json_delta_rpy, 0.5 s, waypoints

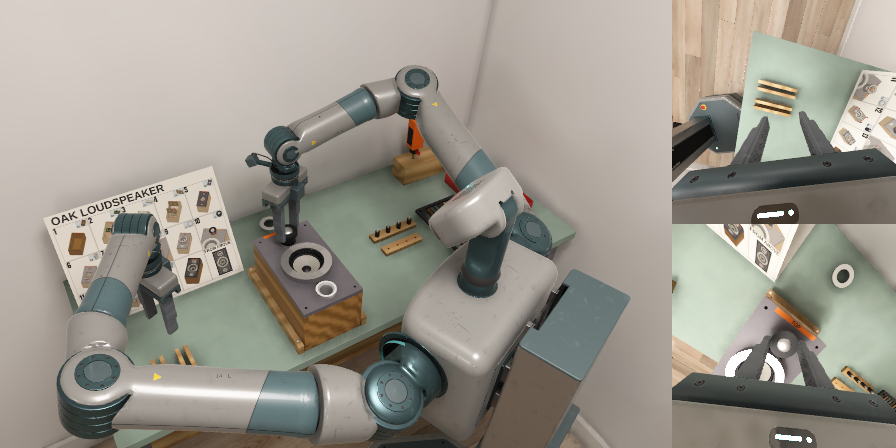R 593 -84 980, 0 0 -100, 17 -99 0, 51. L 600 305 987, 0 0 -100, 100 5 0, 56. Base. Camera -169 681 1990, 46 -58 -68, -77 -64 2

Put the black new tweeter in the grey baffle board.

{"right": {"position": {"x": 0.2, "y": 0.4, "z": -7.7}, "rotation": {"roll": 0.0, "pitch": -0.1, "yaw": 0.0}, "grip": 0.37}, "left": {"position": {"x": 0.2, "y": -0.2, "z": -0.1}, "rotation": {"roll": 0.1, "pitch": 0.0, "yaw": 0.0}}, "base": {"forward": 0.0, "left": -0.1, "turn_left": 0.0}}
